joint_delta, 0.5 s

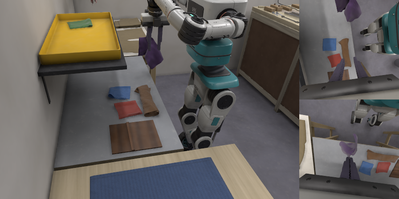R joints 111 57 -95 137 -83 88 80, 344 -200 262, 17 0 -99, 2 100 0, 2. L joints 98 33 -75 111 104 -101 -10, 380 93 314, 0 -7 -100, -100 2 0, 36. Torso joints 403. Base. Camera 657 1172 756, -19 -80 -56, -97 22 1

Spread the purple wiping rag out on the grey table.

R485509491537481490533498 B500500500
